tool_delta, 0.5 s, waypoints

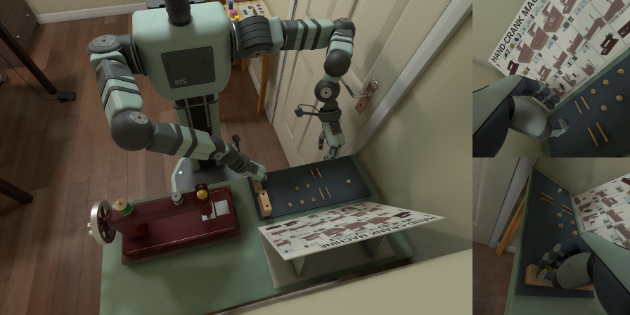R 75 799 422, 4 98 18, 96 1 -29, 3, tips 14 31 104, 20 43 105, 5 50 105, -8 34 52. L 290 660 437, 1 100 -2, -39 2 92, 26, tips 13 -20 104, 20 -59 105, 5 -59 105, -8 -34 55. Base. Camera 849, 0 85 53, 100 0 0

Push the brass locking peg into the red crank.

R500500494500500500497t501509497i499497499m500493497r500500496 L500500500500500500501t500500500i500499500m500500500r500500500 B500500500
